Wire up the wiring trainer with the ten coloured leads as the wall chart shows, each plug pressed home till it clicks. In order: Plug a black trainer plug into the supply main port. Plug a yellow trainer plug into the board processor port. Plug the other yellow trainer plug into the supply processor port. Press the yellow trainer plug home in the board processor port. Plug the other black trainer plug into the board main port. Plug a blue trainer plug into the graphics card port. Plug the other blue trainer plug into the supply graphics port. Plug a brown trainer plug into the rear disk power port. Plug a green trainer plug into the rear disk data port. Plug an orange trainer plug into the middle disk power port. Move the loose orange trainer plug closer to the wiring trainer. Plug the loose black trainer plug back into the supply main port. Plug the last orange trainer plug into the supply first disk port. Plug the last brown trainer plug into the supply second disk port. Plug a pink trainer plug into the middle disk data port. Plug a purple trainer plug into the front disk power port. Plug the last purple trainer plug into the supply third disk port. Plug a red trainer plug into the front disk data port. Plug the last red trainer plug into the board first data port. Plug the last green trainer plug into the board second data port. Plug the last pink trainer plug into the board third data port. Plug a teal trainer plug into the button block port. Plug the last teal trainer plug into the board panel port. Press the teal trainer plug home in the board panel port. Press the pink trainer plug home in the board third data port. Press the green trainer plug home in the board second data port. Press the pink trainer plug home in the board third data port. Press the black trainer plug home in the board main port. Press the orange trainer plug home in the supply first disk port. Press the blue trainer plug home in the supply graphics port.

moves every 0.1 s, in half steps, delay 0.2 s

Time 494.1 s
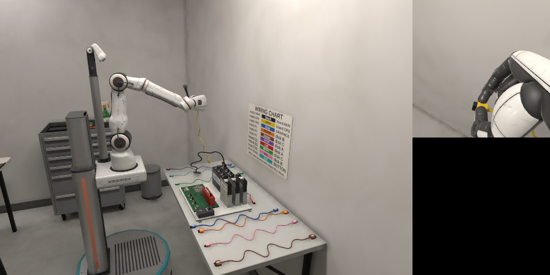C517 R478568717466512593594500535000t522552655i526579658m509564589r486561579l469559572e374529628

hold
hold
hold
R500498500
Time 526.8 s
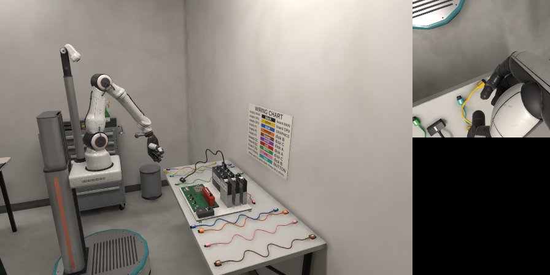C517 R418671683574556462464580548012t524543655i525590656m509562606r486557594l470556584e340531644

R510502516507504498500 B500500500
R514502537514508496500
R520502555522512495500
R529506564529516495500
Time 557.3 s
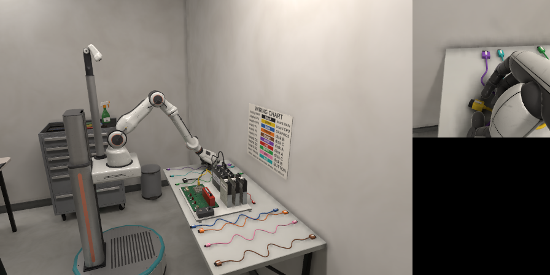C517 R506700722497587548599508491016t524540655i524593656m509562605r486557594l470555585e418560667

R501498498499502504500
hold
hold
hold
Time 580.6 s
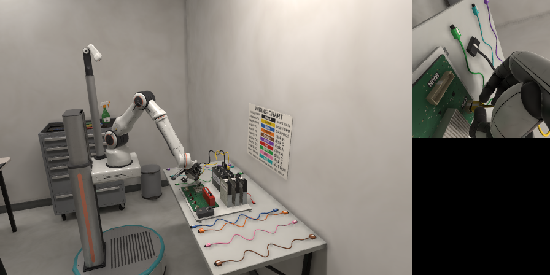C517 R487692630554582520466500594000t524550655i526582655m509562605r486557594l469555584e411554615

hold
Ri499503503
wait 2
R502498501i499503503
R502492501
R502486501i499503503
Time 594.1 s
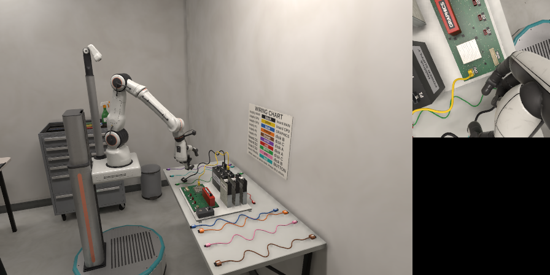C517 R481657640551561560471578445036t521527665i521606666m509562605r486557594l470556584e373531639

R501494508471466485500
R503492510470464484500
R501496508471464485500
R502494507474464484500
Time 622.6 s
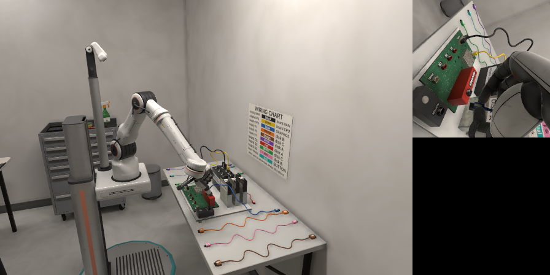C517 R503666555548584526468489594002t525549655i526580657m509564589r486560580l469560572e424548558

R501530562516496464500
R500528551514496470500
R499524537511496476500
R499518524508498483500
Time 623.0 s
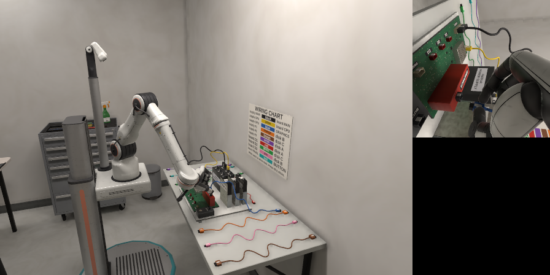C517 R505670568567565535463489592002t525549655i526580657m509564589r486560580l469560572e426550557

R499514517506498489500
R500508510504498495500
R501506506502500497500
hold
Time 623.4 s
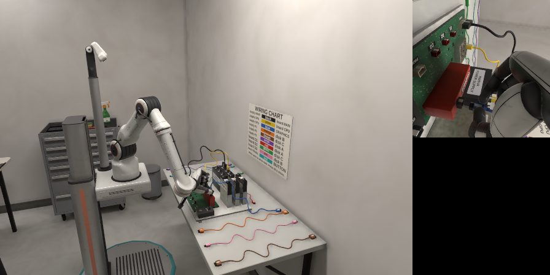C517 R506674576576550541459488590002t525549655i526580657m509564589r486560580l469560572e430554554

hold
hold
hold
hold
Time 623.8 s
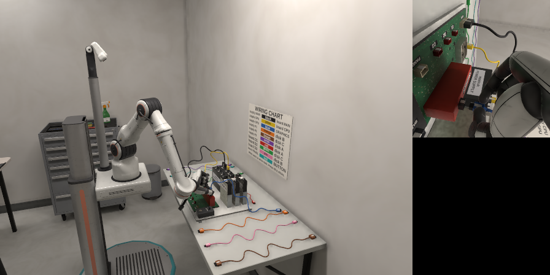C517 R506675577577549542459488590002t525549655i526580657m509564589r486560580l469560572e431555554

hold
R497502500505500494500
R496506499508500486500
R496508499512500482500
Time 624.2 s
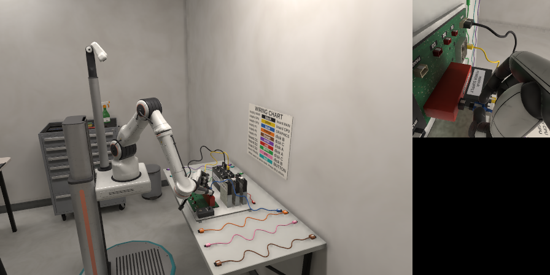C517 R506675577577549542459488590002t525549655i526580657m509564589r486560580l469560572e431555554

R496508499512502482500
R496508499507502488500
R497506500504500495500
R499504502
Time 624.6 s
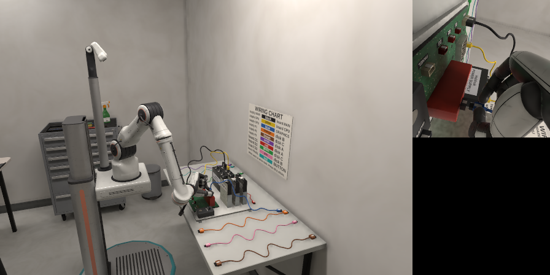C517 R506676577581538545457485589002t525549655i526580657m509564589r486560580l469560572e434561549

R499504502
R498504503
R499504502t501518491
hold
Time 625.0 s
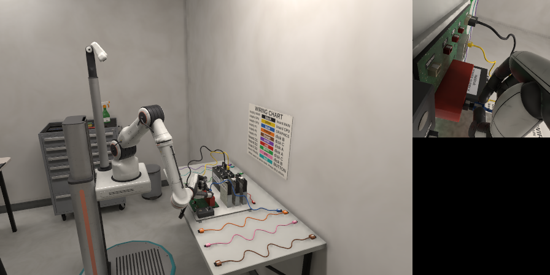C517 R506677576582534546457485589001t525549655i526580657m509564589r486560580l469560572e435563547

R499502502
hold
hold
R500502503495502506500
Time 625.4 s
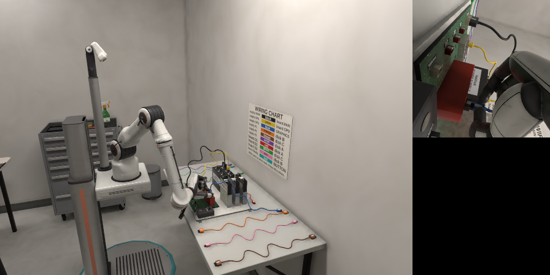C517 R506678576582534546457485589001t524550655i526581657m509564589r486560580l469560572e435564547

R502506501491502511500
R502510501497502510500
R503512500502500507500
R503514500505500507500
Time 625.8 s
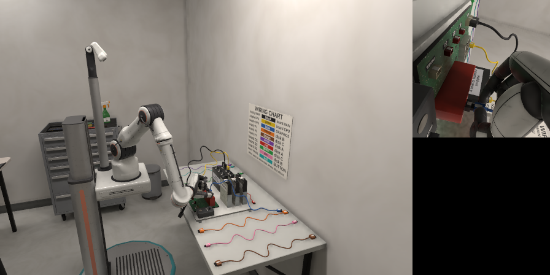C517 R506678577582537544458485590001t523550655i526581657m509564589r486560580l469560572e434562548

R503514500
R503514500503500502500
R502512501t507516492i503482490
hold
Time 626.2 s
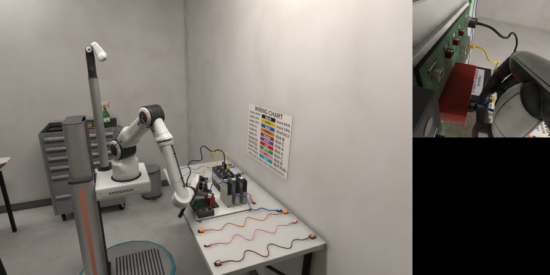C517 R506680577579541545459482589000t520551654i525581658m509564589r486560580l469560572e435563548

R502506501
R502502501497502498500
R500496503494502495500
hold
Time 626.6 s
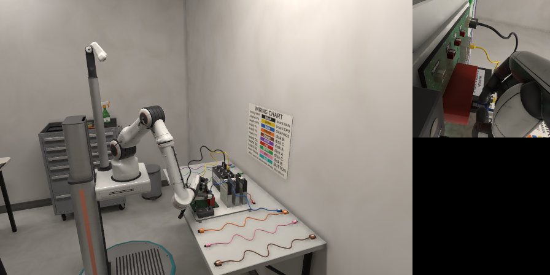C517 R506681576579541545459481589001t520551654i525581658m509564589r486560580l469560572e436564547

hold
Rt507517492
hold
Rt506513494i503487493
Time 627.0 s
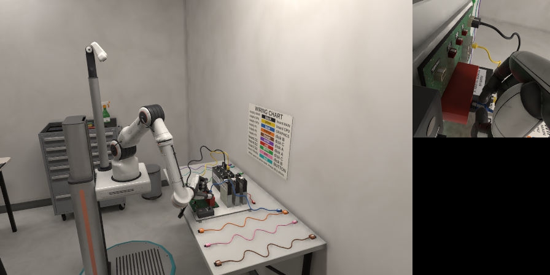C517 R506680577581540544459485590001t521550654i525581658m509564589r486560580l469560572e435563548

Rt502505498i501495498
R499500502t500499500i500501500
Rt499498500
R498498499t499497500i499503500
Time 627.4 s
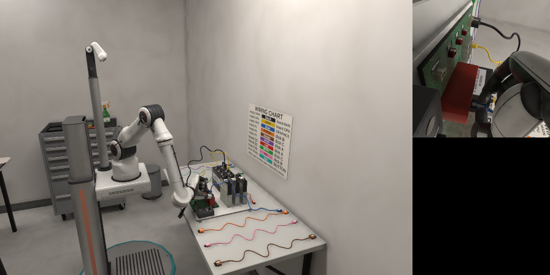C517 R506680576581540544459485590001t522550654i526581658m509564589r486560580l469560572e435563548

R496496499t500497500
R493492499t501495500i499507500m500499502r500499502l500499502
R487486497t502498500i499505499m500499508r500496504l500500504
R479480494t502499500i500503499m500497511r500498508l500499505
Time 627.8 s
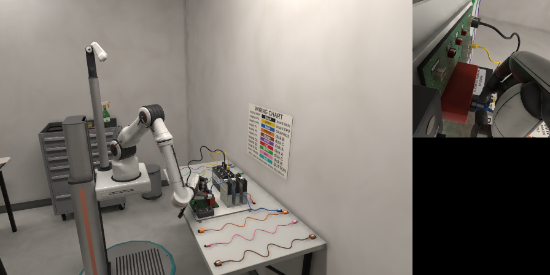C517 R506680576581540544459485590004t521548654i525583658m509564589r486560580l469560572e435563548

R476478491m500498510r500499506l501497508
R477480494t501501500m500500503r500500504
R485488496m500500503r500500503l501499503
Rm500500503r500500503l501500502
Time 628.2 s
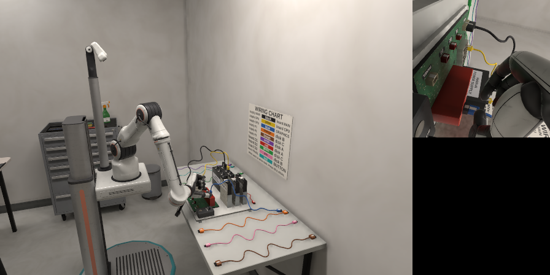C517 R502677575581540543459485590008t523545654i525588657m509561600r486558587l469558579e431559548

Rm500500503r500500503l501500502
R500498503m500501503r500500503
Rr500500503l500499501
hold
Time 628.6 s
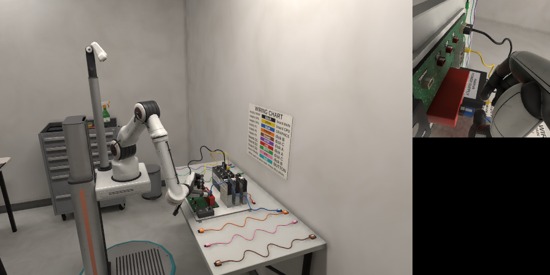C517 R500675574581540543459485590007t524546654i525588657m509561603r486557590l470556583e430558548

R496492499t501497500i500502499l500500501
R488480496499504502500
R482464494496510505500
R478448493497516508500
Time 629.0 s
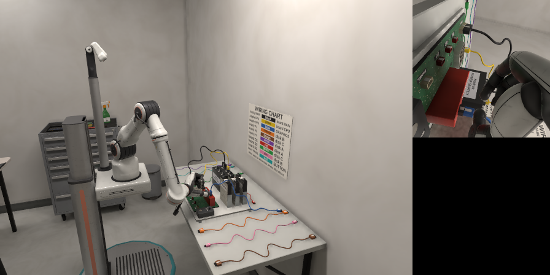C517 R500675574581540544459485590008t524545654i525589657m509562605r486557594l470555584e429558548

R482436491494520511500
R492428488492524514500
R513426490489528517500
R535428492489532520500
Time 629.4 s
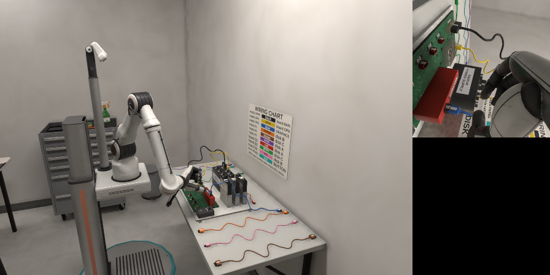C517 R496665572583546533470486594012t525543654i525590656m509562605r486557594l470556585e419546556

R555434492494534521500
R571440495499536520500
R585450496502538520500
R591460498508538519500
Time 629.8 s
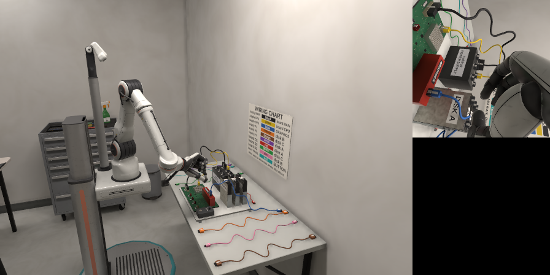C517 R503650568580560509496490599012t525543654i525590656m509562605r486557594l470556585e405534573

R592466499512540517500
R590474500514540514500
R587480500516540512500
R586486502518542512500
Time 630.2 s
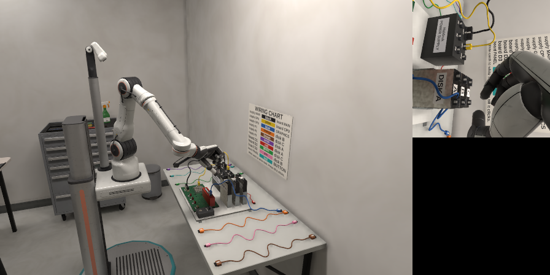C517 R522642567569572491526487596012t525543654i525590656m509562605r486557594l470556585e403532580

R584488503521542509500
R580492502522542507500
R576494501521542506500
R573496502522542505500
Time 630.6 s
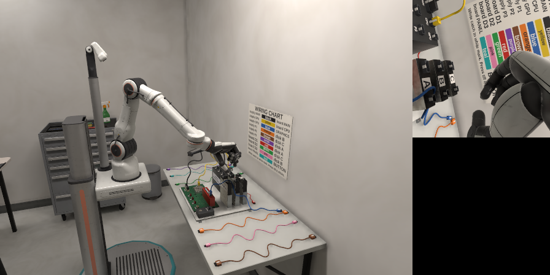C517 R540639567555581482556480580012t525543654i525590656m509562605r486557594l470556585e410534581

R570498502523542503500
R566500501523542503500
R562502503522542502500
R559504503523542500500
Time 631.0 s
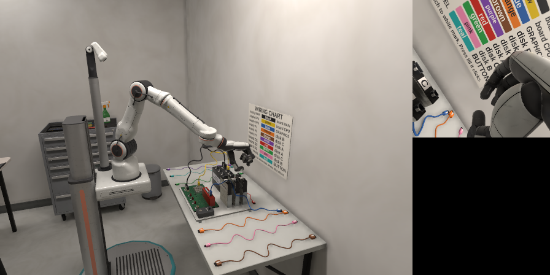C517 R555639567544588481580472554012t525543654i525590656m509562605r486557594l470556585e418537582

R557506502524542499500
R556506501524542499500
R553506501522542497500
R551506500522544497500
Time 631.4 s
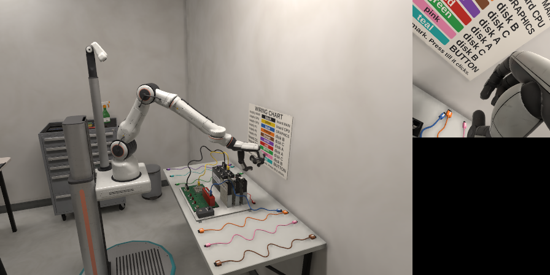C517 R568640568536592485592468520012t525543654i525590656m509562605r486557594l470556585e426541584

R547508502522544497500
R546508500522542495500
R544510499522542492500
R540516501521542493500
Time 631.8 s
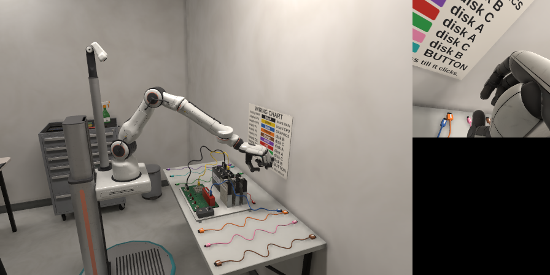C517 R578643569532594492593467484012t525543654i525590656m509562605r486557594l470556585e434546586

R534520502521544493500
R530526504520544491500
R528530504520544491500
R523534503519544492500
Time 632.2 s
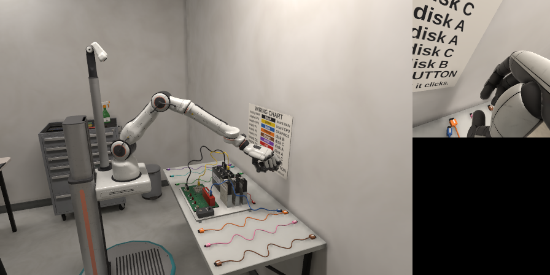C517 R586647569534594498581470450012t525543654i525590656m509562605r486557594l470556585e442552589

R519540502517544491500
R515546504517544488500
R513552503517544488500
R510558503516544490500
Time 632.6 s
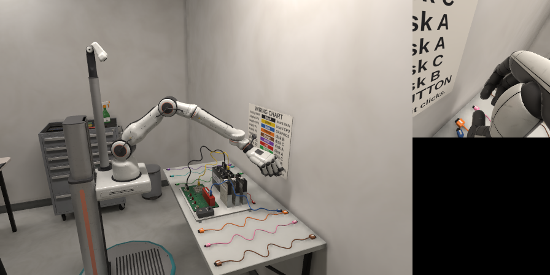C517 R591652570539592501561475425012t525543654i525590656m509562605r486557594l470556585e450560593

R506568502514546488500
R502578504513544487500
R499586504512540489500
R498590503509536492500
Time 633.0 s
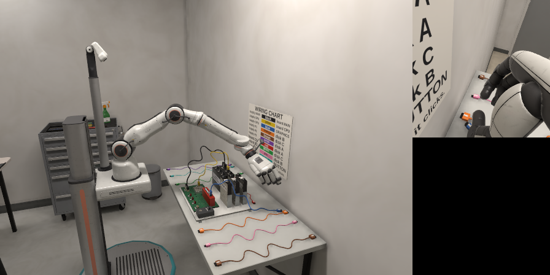C517 R595665570548588498526484405012t525543654i525590656m509562605r486557594l470556585e458572597

R498580503505528494500
R497564500502518497500
R497542500500508497500
R497528500501504498500
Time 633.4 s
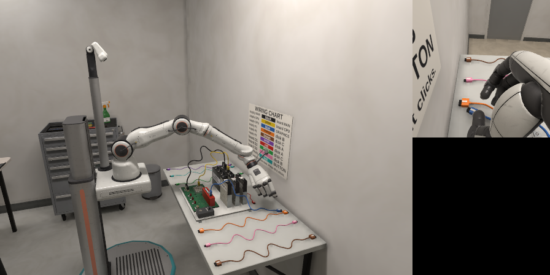C517 R595681571552585492501490400012t525543654i525590656m509562605r486557594l470556585e466589601

R497518500501502498500
R498508499500502500500
R497506500
hold
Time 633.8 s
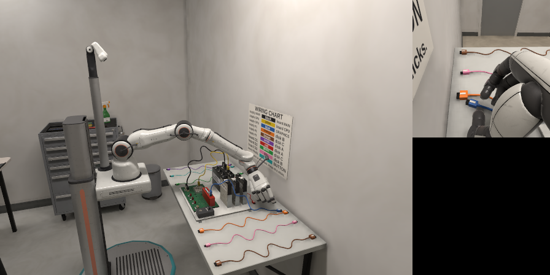C517 R595691571552585489494491401012t525543654i525590656m509562605r486557594l470556585e468595601

hold
hold
hold
hold
R498496499
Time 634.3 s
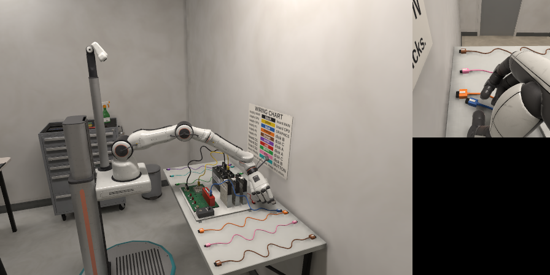C517 R595692570552585489493491401012t525543654i525590656m509562605r486557594l470556585e468597601

hold
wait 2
R504502485
R512506472501502498500
R516516464501504498500
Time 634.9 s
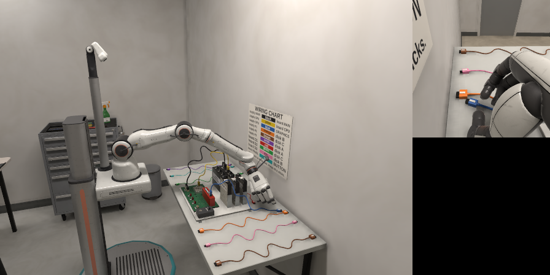C517 R595692570552585489493491401012t525543654i525590656m509562605r486557594l470556585e468597601

R516524467
R510530477500502500500
R504528488
R501520496
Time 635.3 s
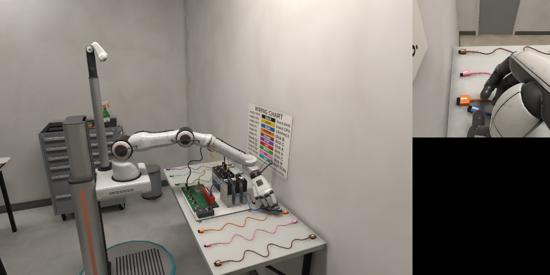C517 R599696563552585488491492401012t525543654i525590656m509562605r486557594l470556585e470604598

R500512497
R498508499
R497504500
hold
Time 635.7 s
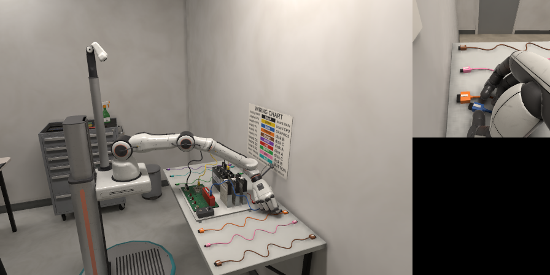C517 R600701562552585488491492401012t525543654i525590656m509562605r486557594l470556585e470611598

hold
R497498500t500504500i500498500
R498498499501500498500t500506500i500496500
R498498499
Ri500496500
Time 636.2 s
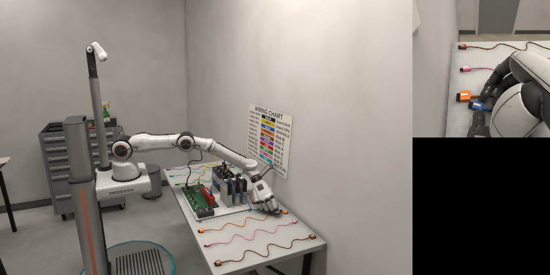C517 R600701562552585488491492401012t525543654i525590656m509562605r486557594l470556585e470611598

Ri501496500
Rt500501500i501496500
R497498500t500502500i501495500
Rt500503500i500496500
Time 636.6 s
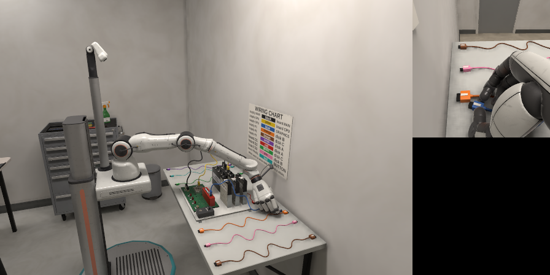C517 R600702562552584488491492401003t525549654i525585656m509562605r486557594l470556585e470611597

Rt499504500i499500500
Rt500503498i500496498m500500499r500500499l501500499
Rt501508495i502491495m500500496r500500496l501500496
Rt502513493i503486492m500499495
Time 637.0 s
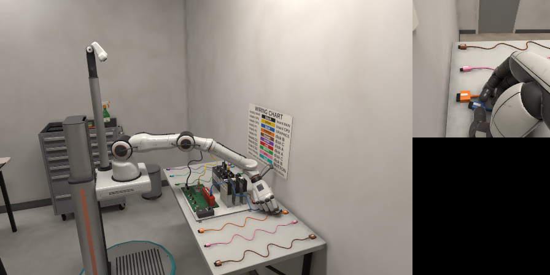C517 R600701562552584488491492401000t524550655i526582657m509562605r486557594l470556585e470611597

R497496500t502512495i502488494m500500495r500500496l501501496
R497486500t501508497i501492497m500500495r500500496l501501496
R497476500500502500500t501507497i501493497m500500496r500500496
R496462499502502501500m500500496r499501496l500501497
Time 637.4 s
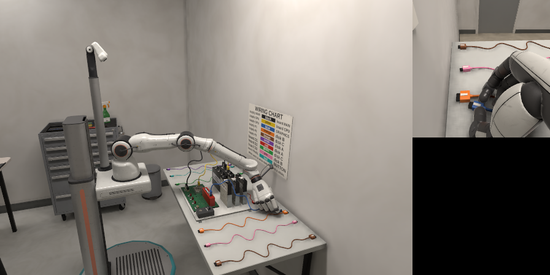C517 R600701562552584488491492401000t524550655i526581656m509562599r486557589l470556580e470611597

R491454498504504501500m500500496r499501496l500501497
R478436493507506501500t501508496i501492496m500500496r500501496l500501497
R459428488509508502500i501493497m500500496r500501496l500501497
R441426481512510504500i501492496m500501497l500501497
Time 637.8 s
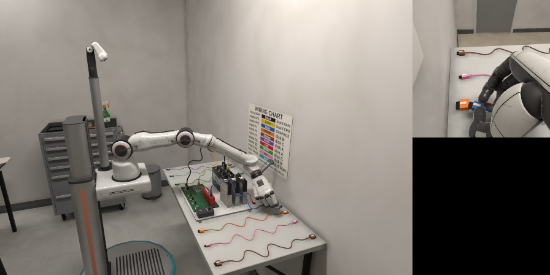C517 R599695562552585489489493401000t524550655i526581657m509562595r486558585l470558576e470605597

R426434477516514505500t501510495i502491495m500502498r499502498
R416442474519518508500t501512494i502489494m500502498l500501499
R407448472522520507500t502513494i503488494r499502499
R404454473524522509500t502515493i503486493
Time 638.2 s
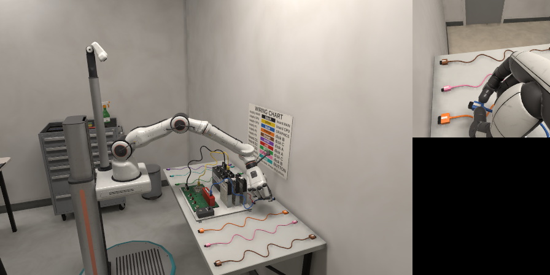C517 R585679557550586493480504402001t524550655i526581657m509563590r486559580l469559573e464583595

R400456474525524510500t503517492i503485492
R402458476528526512500r500501499
R402462478531526512500
R402464481531528512500i501485491
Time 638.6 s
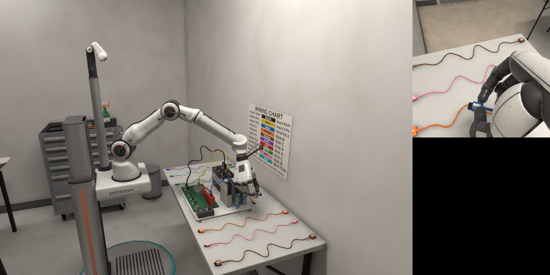C517 R567670552546589499466517408001t524550655i527581657m509564589r485560580l469560572e452564590

R400464482530530514500
R400464484532530515500
R402466488533530513500
R404466493534530515500
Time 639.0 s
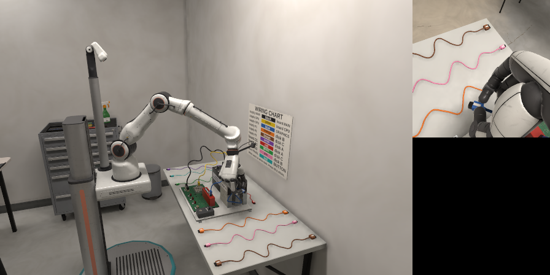C517 R543662548540591511443534425001t524550655i526581657m509564589r486561579l469560572e441552584

R404464495533530516500
R407464498533532516500
R408464503533532516500
R409462509533532516500
